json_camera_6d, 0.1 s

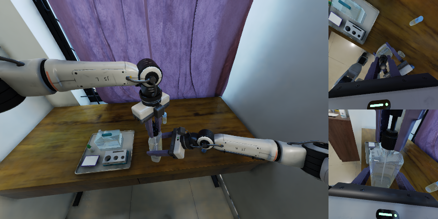R -58 178 549, -85 24 48, 22 -66 72, 78. L -42 94 467, 0 74 67, 69 -49 54, 31. Base. Head -6 42. Camera 607, 0 -74 -67
{"right": {"position": [-0.058, 0.178, 0.549], "rotation": [-0.489, -0.711, -0.505, 0.217, -0.660, 0.720], "gripper": 0.078}, "left": {"position": [-0.042, 0.094, 0.467], "rotation": [-0.725, -0.465, 0.508, 0.689, -0.487, 0.537], "gripper": 0.031}, "base": [0.000, 0.000, 0.000], "head": [-0.105, 0.732]}

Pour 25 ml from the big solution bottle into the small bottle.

{"right": {"position": [-0.058, 0.178, 0.549], "rotation": [-0.489, -0.713, -0.504, 0.216, -0.658, 0.721], "gripper": 0.073}, "left": {"position": [-0.042, 0.090, 0.462], "rotation": [-0.713, -0.474, 0.517, 0.701, -0.479, 0.528], "gripper": 0.000}, "base": [0.000, 0.000, 0.000], "head": [-0.106, 0.732]}
